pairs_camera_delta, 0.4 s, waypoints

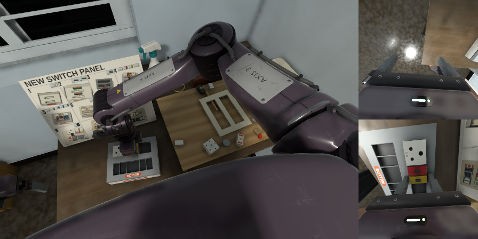R -179 113 666, 0 50 87, -17 -85 49, 52. L -490 238 520, 0 50 87, 94 -30 17, 110. Base. Head -20 60. Camera 697, 0 -50 -87

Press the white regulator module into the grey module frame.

R: position x=+0 y=+0 z=+0 rotation rx=+0.2 ry=+0.1 rz=+0.0 grip=+7 | L: position x=+0 y=+0 z=+0 rotation rx=+0.0 ry=-0.1 rz=+0.0 | base forward=+1 left=+0 turn_left=+0.0 | head pan=+0.6 tilt=+0.0
